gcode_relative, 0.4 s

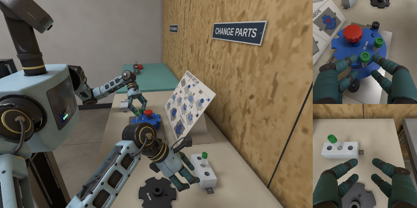R 522 -246 961, 64 0 -77, 0 -100 0, 28, tips 18 -22 131, 19 22 131, -19 21 131, -19 -22 131. L 386 238 946, 21 -66 -72, -95 -31 1, 27, tips 19 22 131, 19 -22 131, -19 -21 131, -19 21 131. Base. Camera 384 -578 1378, 11 89 -44, 99 -13 -1

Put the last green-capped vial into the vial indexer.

T1 G91 G1 X26.9 Y39.9 Z6.9 A-0.2 B-1.4 C3.2 S28.4
T1 M100 (thumb) 0.0 -1.0 0.0
T1 M100 (middle) 0.0 1.1 -0.1
T1 M100 (ring) 0.0 -0.9 0.0
T2 G91 G1 X19.6 Y11.6 Z45.9 A0.9 B0.3 C9.2 S26.9
